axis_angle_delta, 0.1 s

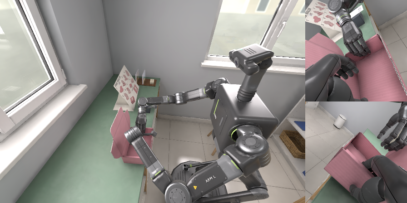R 509 -114 783, -4 30 -95, -12 95 30, 10, tips 17 42 122, 21 68 125, 4 67 124, -12 66 121, -27 67 109. L 516 53 878, 0 0 -100, -26 97 0, 57, tips 15 -11 124, 21 -83 125, 4 -83 125, -12 -83 122, -28 -85 109. Base. Camera 378 580 1611, 8 -79 -61, -99 -13 3

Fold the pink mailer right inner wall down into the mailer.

right position: 0.0 0.0 -0.2; rotation: -0.99 -0.15 -0.06 8.0; gripper: 0.0; thumb: 0.0 2.1 -1.0; index: 0.0 -1.7 -0.6; middle: 0.0 -0.6 -0.3; ring: 0.0 -0.3 -0.1; little: 0.0 -0.2 0.0
left position: 0.0 0.0 0.0; gripper: 5.7; thumb: 0.0 0.0 0.0; index: 0.0 0.0 0.0; middle: 0.0 0.0 0.0; ring: 0.0 0.0 0.0; little: 0.1 0.0 0.0
base: 0.0 0.0 0.0
